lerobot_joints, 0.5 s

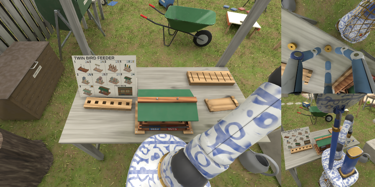R joints 54 34 -5 121 6 25 -154, 265 -329 868, 0 0 -100, 0 100 0, 44, tips 0 -30 146, 26 15 147, -26 15 146. Torso joints 578. Base. Head 0 54. Camera 13 150 1593, 59 0 -81, 0 -100 0
{"j1.pos": 53.5, "j2.pos": 34.1, "j3.pos": -5.3, "j4.pos": 121.0, "j5.pos": 6.5, "j6.pos": 25.4, "j7.pos": -153.5, "grip.pos": 31, "thumb_x.pos": 0.0, "thumb_y.pos": -30.1, "thumb_z.pos": 146.3, "index_x.pos": 25.6, "index_y.pos": 14.9, "index_z.pos": 146.7, "middle_x.pos": -26.0, "middle_y.pos": 15.0, "middle_z.pos": 146.2, "t1.pos": 578.3, "forward.pos": 0.0, "left.pos": 0.0, "turn_left.pos": 0.0, "pan.pos": 0.0, "tilt.pos": 54.0}

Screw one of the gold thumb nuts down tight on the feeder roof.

{"j1.pos": 54.0, "j2.pos": 35.6, "j3.pos": -4.6, "j4.pos": 121.1, "j5.pos": 6.3, "j6.pos": 23.4, "j7.pos": -153.3, "grip.pos": 31, "thumb_x.pos": 0.0, "thumb_y.pos": -30.3, "thumb_z.pos": 146.3, "index_x.pos": 25.8, "index_y.pos": 15.1, "index_z.pos": 146.8, "middle_x.pos": -26.4, "middle_y.pos": 15.1, "middle_z.pos": 146.3, "t1.pos": 578.3, "forward.pos": 0.1, "left.pos": 0.2, "turn_left.pos": 0.0, "pan.pos": 0.1, "tilt.pos": 54.0}
